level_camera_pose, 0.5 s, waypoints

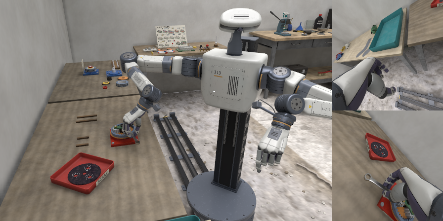R -167 630 1038, -5 100 2, -90 -4 -44, 8, tips 15 35 125, 23 58 125, 7 58 125, -11 43 56, -22 42 51. L 330 543 692, 0 100 0, 66 0 76, 32, tips 15 -14 124, 15 -79 126, 6 -43 74, -9 -40 66, -21 -39 60. Base. Camera 705, 0 44 90, 100 1 0
R458658510495600502410496456008t500500500i500500500m500500500r500500500l500500500 L583636423500600500566500576032t500500500i500500500m500500500r500500500l500500500 B500500500

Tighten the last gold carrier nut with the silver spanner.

R448658507497600504400497507000t502518494i499491497m499490495 L582636423500600500566500576032t500501500
